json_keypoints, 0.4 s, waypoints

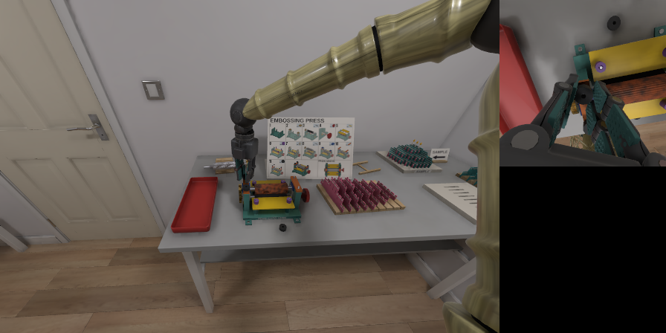R 650 -7 136, 0 0 -100, -47 -88 0, 23. Base. Camera 138 -4 511, 83 -3 -55, -4 -100 0
{"arm": {"points": [650.7, -7.3, 256.4, 660.2, 11.4, 136.4, 640.1, -26.3, 136.5]}, "base": [0.0, 0.0, 0.000]}

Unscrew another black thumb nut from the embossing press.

{"arm": {"points": [652.5, -9.7, 255.2, 648.7, 0.3, 135.3, 656.8, -18.0, 135.2]}, "base": [0.1, 0.0, 0.000]}
